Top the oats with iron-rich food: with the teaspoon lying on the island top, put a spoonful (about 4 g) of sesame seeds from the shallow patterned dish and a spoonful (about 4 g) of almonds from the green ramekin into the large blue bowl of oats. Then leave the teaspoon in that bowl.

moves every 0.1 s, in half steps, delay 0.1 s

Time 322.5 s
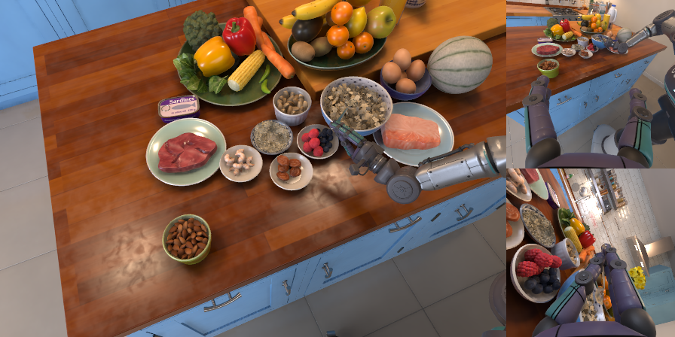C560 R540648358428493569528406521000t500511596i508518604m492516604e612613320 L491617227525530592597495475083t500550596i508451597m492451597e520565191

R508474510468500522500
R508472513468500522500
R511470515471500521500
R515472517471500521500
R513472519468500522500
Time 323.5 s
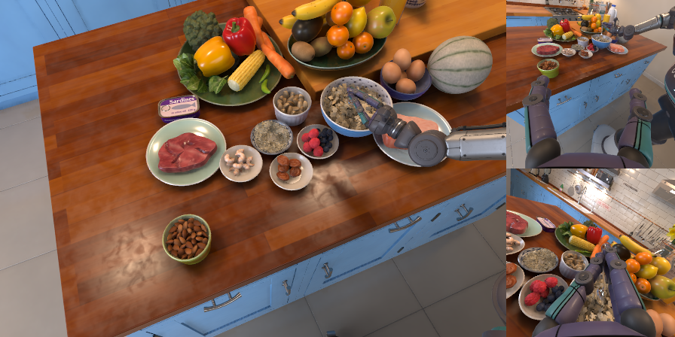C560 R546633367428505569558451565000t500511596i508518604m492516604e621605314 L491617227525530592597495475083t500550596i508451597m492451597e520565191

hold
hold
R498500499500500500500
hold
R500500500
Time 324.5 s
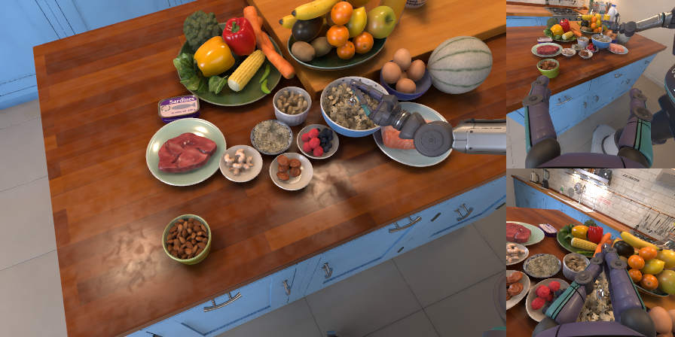C560 R546631368427507568558456568000t500511596i508518604m492516604e620604314 L492617227525530592597495475083t500550596i508451597m492451597e520565191

R429486465510480475500
R430494464510480475500
R432502465511480474500
R432508465511480474500
R437510468510482475500e464520521
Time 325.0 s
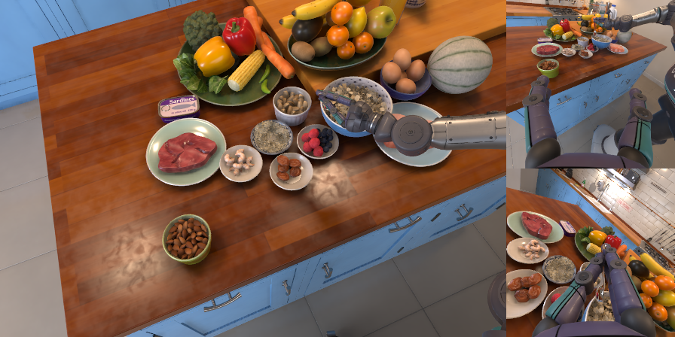C560 R527630358419520555533438571000t500511596i508518604m492516604e610603320 L492617227525530592597495475083t500550596i508451597m492451597e520565191

R445510474510484478500e474550521
R445514474510482478500e472576519
R438522469510480475500e459588517
R436538465510478475500e446578514
R439552465510478475500e441560508
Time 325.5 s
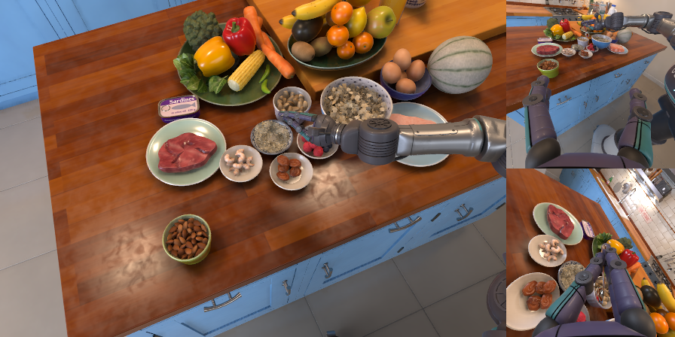C560 R510635350416534543506428569000t500511596i508518604m492516604e600621324 L492617227525530592597495475083t500550596i508451597m492451597e520565191

R446558470510480475500e443540504
R455560474506482477500e452520503
R471556485499482480500e467508502
R492552497490482483500e484498501
R504544505488486486500
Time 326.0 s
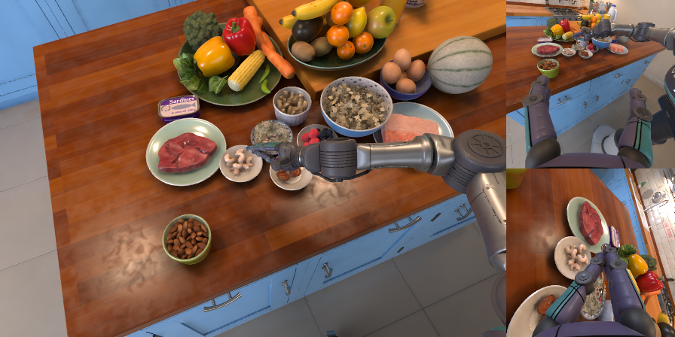C560 R499651343418550529478427565000t500511596i508518604m492516604e589627325 L491617227525530592597495475083t500550596i508451597m492451597e520565191

R506536509
R504528512
R501518516502502501500
R500510517504502501500
R501506520504502501500
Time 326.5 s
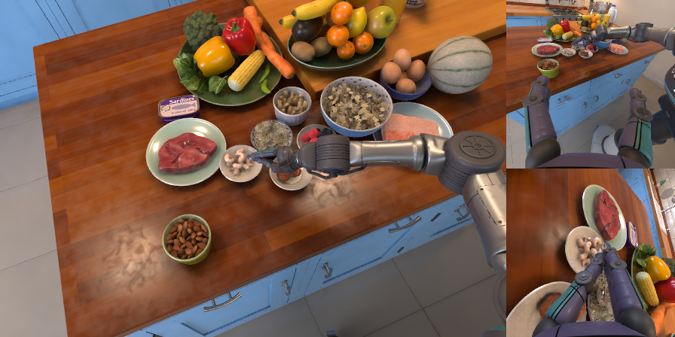C560 R499659346419554524473430567000t500511596i508518604m492516604e588628325 L491617227525530592597495475083t500550596i508451597m492451597e520565191

R501506520507504500500
R497508518510506502500
R495512514517508504500
R495514511521510505500
R495516511521510508500
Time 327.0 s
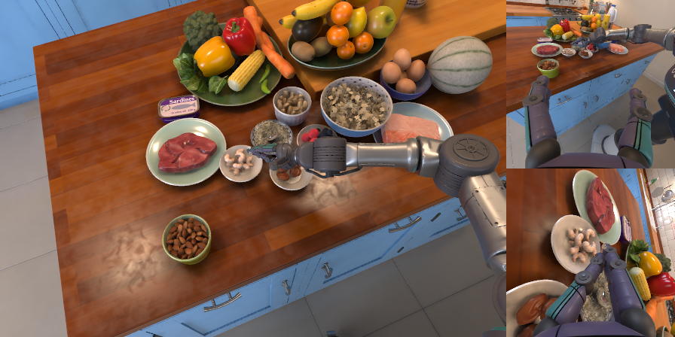C560 R499662351420549534478423560000t500511596i508518604m492516604e586631324 L491617227525530592597495475083t500550596i508451597m492451597e520565191

R493514510520510509500
R494514508520512509500e492530490
R495512507522512510500e490528490
R494508505522510510500e491526489
R493500503522510510500e490522490
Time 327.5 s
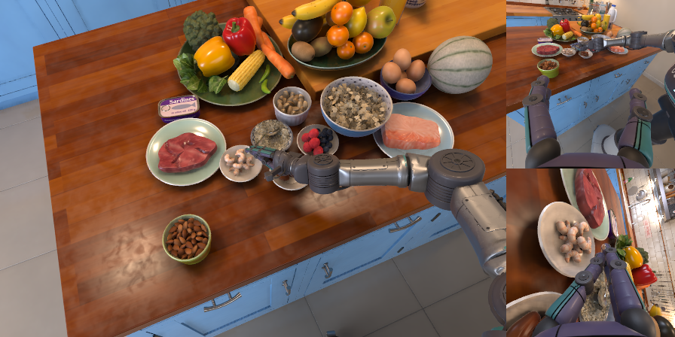C560 R497666354421534551491411545000t500511596i508518604m492516604e584639321 L491617227525530592597495475083t500550596i508451597m492451597e520565191

R494494501524510507500
R496490499525506505500e491508496
R496486499527506504500e491500499
R497484498526506501500e490498500
R497484498526504501500e490500500
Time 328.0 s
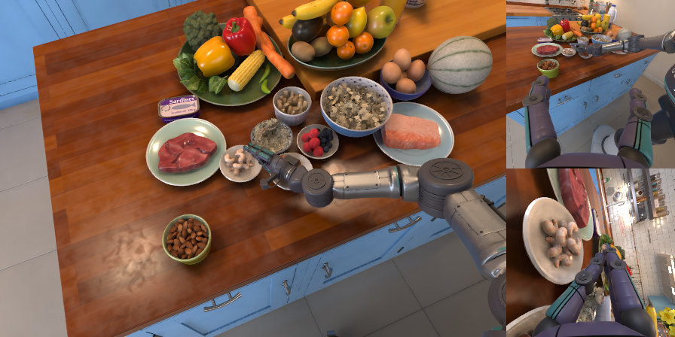C560 R496663354423516562499403524000t500511596i508518604m492516604e581641320 L491617227525530592597495475083t500550596i508451597m492451597e520565191

R497484498526502501500
R498482499525502503500
R497482501527502504500
R497482501527502504500
R498482499526502501500
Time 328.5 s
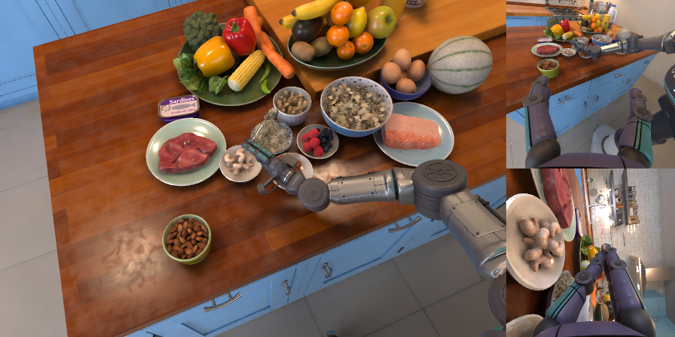C560 R495659354424499566502400499000t500511596i508518604m492516604e580642320 L491617227525530592597495475083t500550596i508451597m492451597e520565191

R500486500519502501500
R500492500509502501500
hold
hold
hold
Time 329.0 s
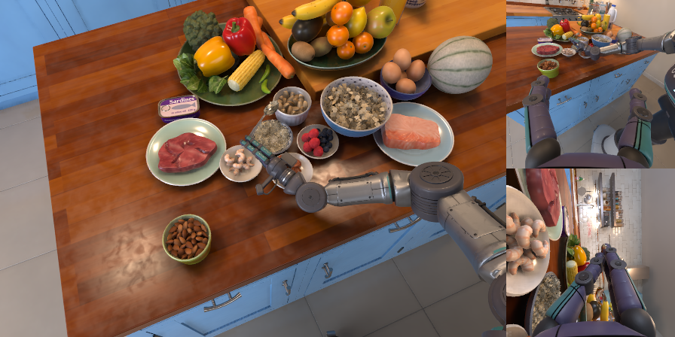C560 R495656354426490566502401488000t500511596i508518604m492516604e579643319 L491617227525530592597495475083t500550596i508451597m492451597e520565191

hold
hold
R531494504501498498500
R562486509504498498500
R574486510503498499500
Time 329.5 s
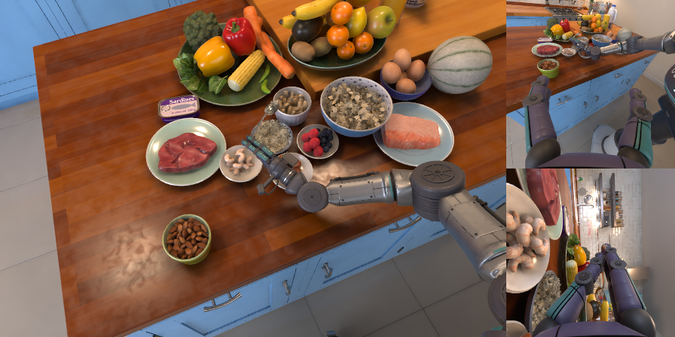C560 R499655355425491565502401488000t500511596i508518604m492516604e585639321 L491617227525530592597495475083t500550596i508451597m492451597e520565191

R571490510503496499500
R571492510
R572492511504498498500
R572496511504498498500
R572498511501498498500
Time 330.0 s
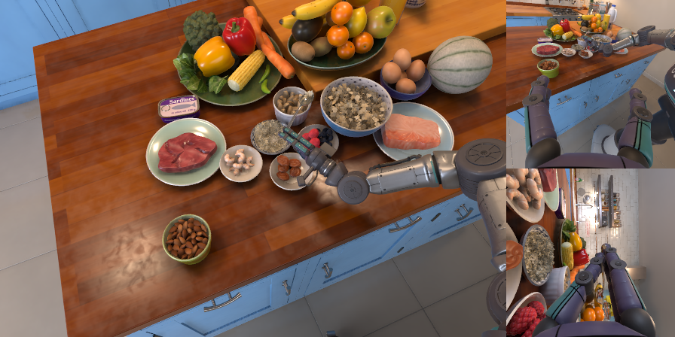C560 R519653358423490563501401485000t500511596i508518604m492516604e600627324 L491617227525530592597495475083t500550596i508451597m492451597e520565191

R571500510501498498500
R569502509500496500500
R553498508489498505500
R533494506479500510500
R514490505471500514500
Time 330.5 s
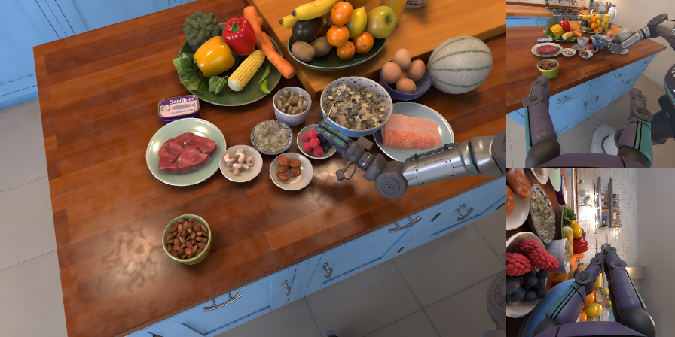C560 R536653360422492562503401490000t500511596i508518604m492516604e607616322 L492617227525530592597495475083t500550596i508451597m492451597e520565191

R505488503467498516500
R504484505467498516500e505476496
R507480507469500517500e505472496
R506478509470500518500e502474497
R506474509469500520500e506476495
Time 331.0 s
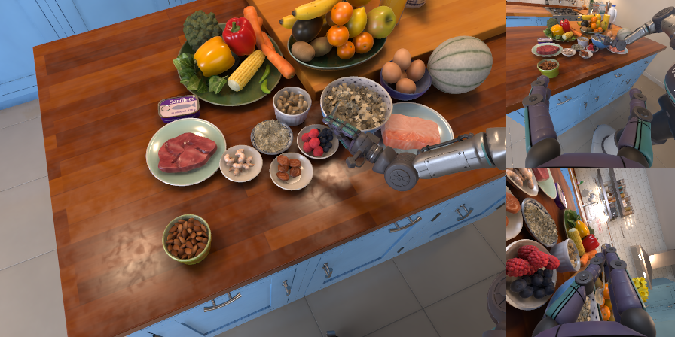C560 R538649362422499563518404520000t500511596i508518604m492516604e609610322 L491617227525530592597495475083t500550596i508451597m492451597e520565191

R506474509467500519500
R506474512469500517500
R509474516470500518500
R510472517469500520500
R512472518469500520500
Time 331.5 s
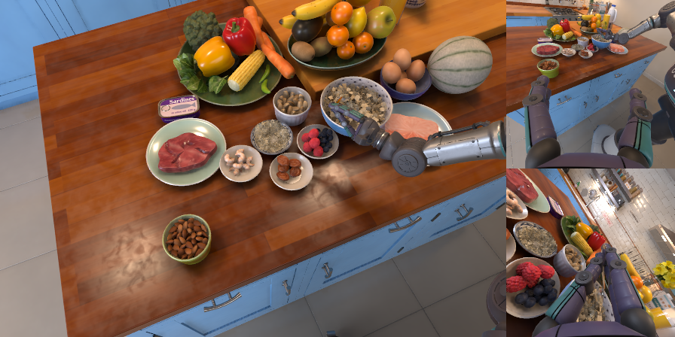C560 R540642365422504562534418547000t500511596i508518604m492516604e612604319 L491617227525530592597495475083t500550596i508451597m492451597e520565191

R513472519470500518500
R513474519469500517500
R512472521467500519500
R512472521469500520500
R512474518473500518500e507492493
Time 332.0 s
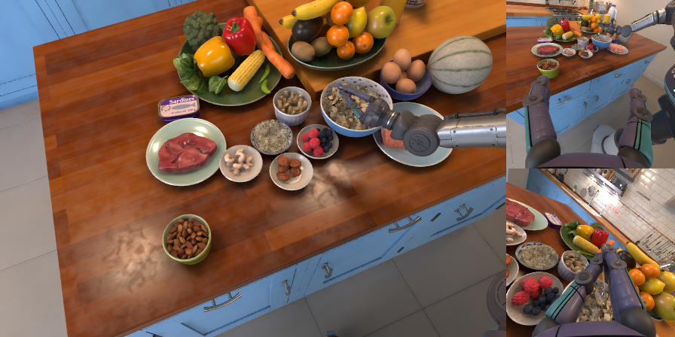C560 R543635371421508560546443568000t500511596i508518604m492516604e615601317 L491617227525530592597495475083t500550596i508451597m492451597e520565191

R508484510482500512500
R502494504
hold
hold
hold
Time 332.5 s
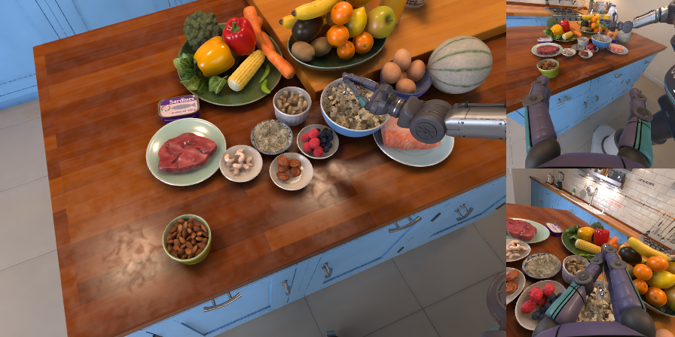C560 R544632373420509560550454574000t500511596i508518604m492516604e615601316 L491617227525530592597495475083t500550596i508451597m492451597e520565191

hold
Re508512498
Re517524497
Re517528497
Re514528497
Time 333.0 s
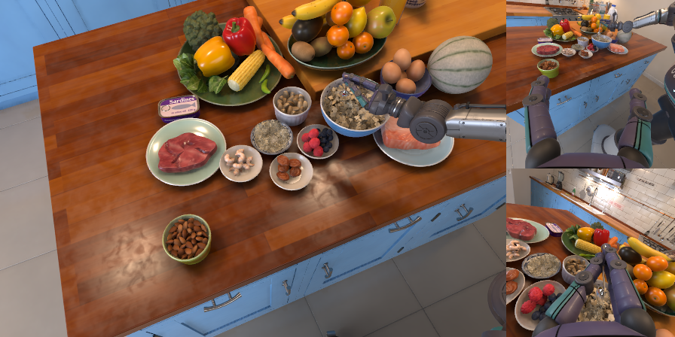C560 R544632373420509560550454574000t500511596i508518604m492516604e618605316 L491617227525530592597495475083t500550596i508451597m492451597e520565191

Re511528498
Re512528496
Re509524497
Re509526497
Re507522497
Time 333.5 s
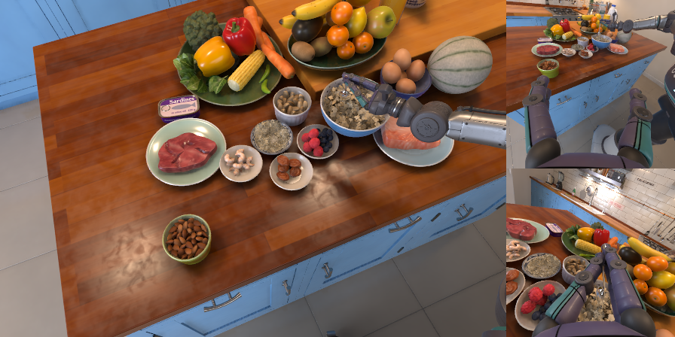C560 R544632373420509560550454574000t500511596i508518604m492516604e621612315 L491617227525530592597495475083t500550596i508451597m492451597e520565191

Re507518497
Re506520499
Re506516499
Re504516498 Le500500500
Re502516497
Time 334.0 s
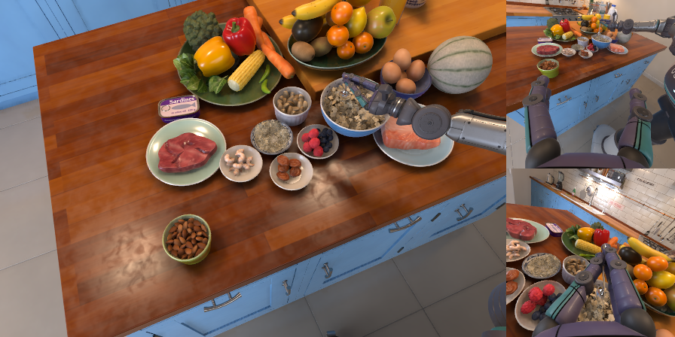C560 R544632373420509560550454573000t500511596i508518604m492516604e622617314 L491617227525530592597495475083t500550596i508451597m492451597e520565191

Re501514498
Re502514497
hold
Re501508498
hold
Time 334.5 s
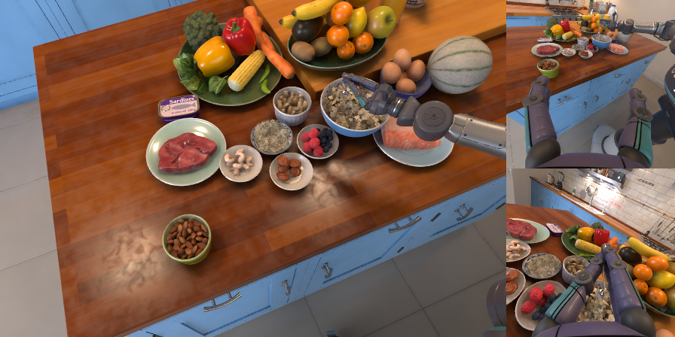C560 R544632373420509560550454574000t500511596i508518604m492516604e622620314 L491617227525530592597495475083t500550596i508451597m492451597e520565191

Re502510497
hold
Re502510497
hold
Re502510497
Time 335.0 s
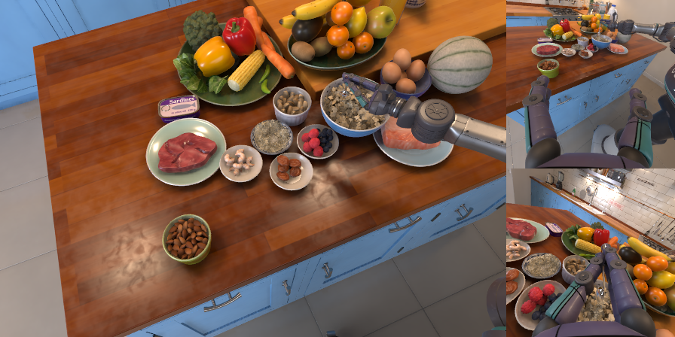C560 R544632373420509560550454574000t500511596i508518604m492516604e622622314 L491617227525530592597495475083t500550596i508451597m492451597e520565191

hold
R493498495501498496500e496504502
R471492482506494485500e490480510
R450486470513488475500e482458519
R442490464513486470500
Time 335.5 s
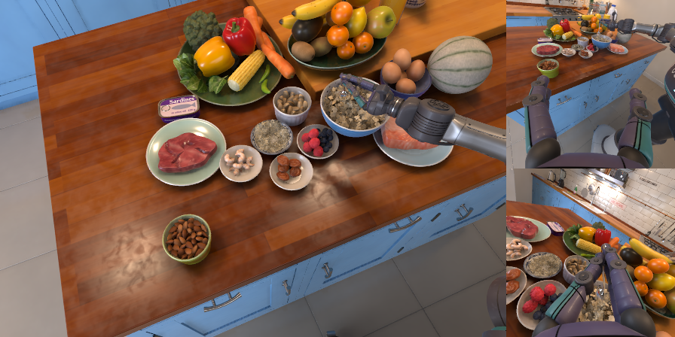C560 R540631370419513557544448573000t500511596i508518604m492516604e620619316 L492617227525530592597495475083t500550596i508451597m492451597e520565191

R443496463512486472500
R447506463512484472500
R449514465512484472500
R448516466512486472500
R448516466513486470500
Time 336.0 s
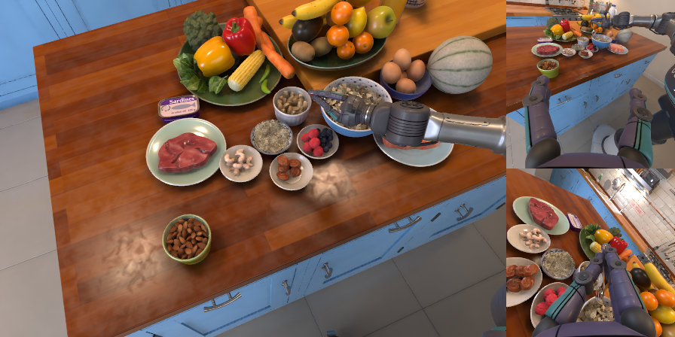C560 R525632361418529548517431570000t500511596i508518604m492516604e611614321 L492617227525530592597495475083t500550596i508451597m492451597e520565191

R449518465513484470500
R451522466512484472500
R452530467512486472500
R452542467515486471500
R454556468515486471500
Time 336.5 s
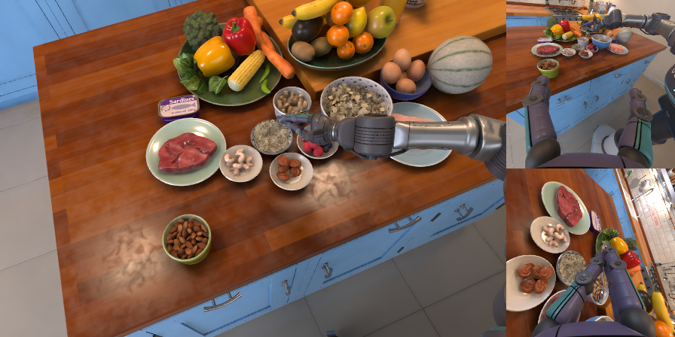C560 R511640351422546542487422562000t500511596i508518604m492516604e599618325 L491617227525530592597495475083t500550596i508451597m492451597e520565191

R458564469512486472500
R467564474507486473500
R477560481502486477500
R490552490493488478500
R499546497489490480500
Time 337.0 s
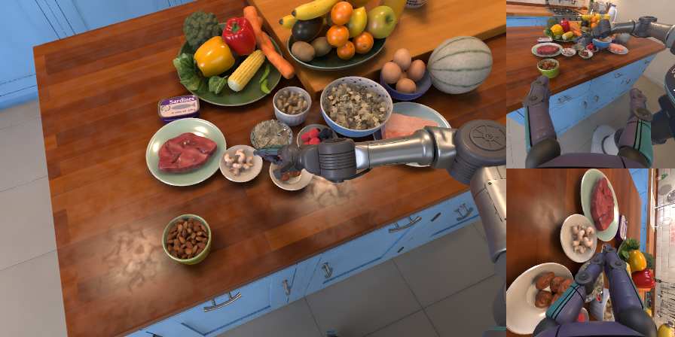C560 R502657344429562535461425553000t500511596i508518604m492516604e587622326 L491617227525530592597495475083t500550596i508451597m492451597e520565191

R501540503
R495532507
R490520510501502503500
R487510515504504505500
R486504517504504505500
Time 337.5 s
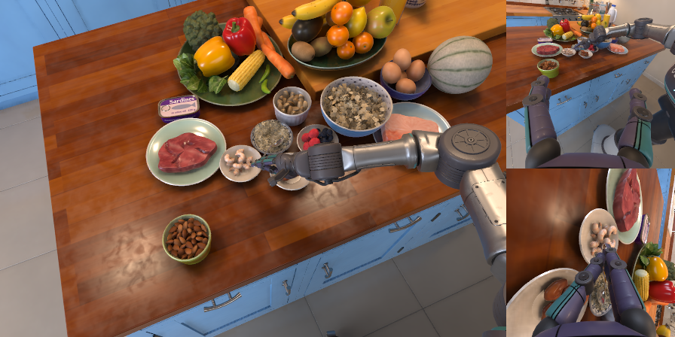C560 R501665346432566531455429554000t500511596i508518604m492516604e583624326 L491617227525530592597495475083t500550596i508451597m492451597e520565191

R486500517505502506500
R486500517506504509500
R487500515507506515500
R489500512509508518500
R490500510510510521500
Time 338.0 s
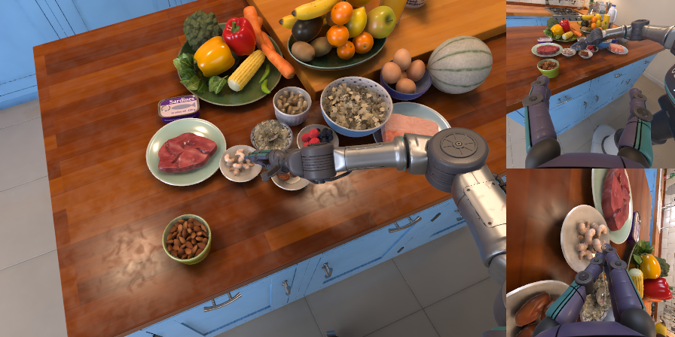C560 R497666351428558538465422552000t500511596i508518604m492516604e581627325 L491617227525530592597495475083t500550596i508451597m492451597e520565191

R492502509511512522500e503534492
R493502507511512522500
R493502507512512521500
R494500505515510520500
R493498503519510518500
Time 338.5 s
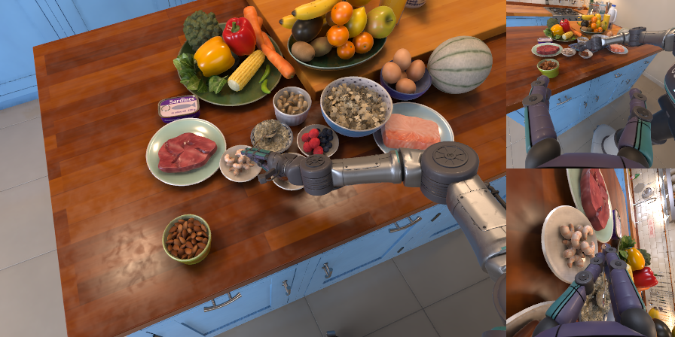C560 R495666353423538551487412546000t500511596i508518604m492516604e581635323 L491617227525530592597495475083t500550596i508451597m492451597e520565191

R494496501522510513500
R494492501523508509500
R496488502525508505500
R497486501528506502500
R498484499526504501500
